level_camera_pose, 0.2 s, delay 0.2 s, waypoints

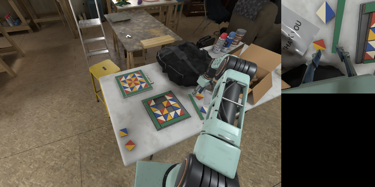R 436 737 623, -4 100 8, -88 0 -48, 61. Base. Camera 799, 0 77 64, 100 0 0
R609684406496600508412500452061 B500500500

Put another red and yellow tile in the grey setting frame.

R618688407500600502413500450061
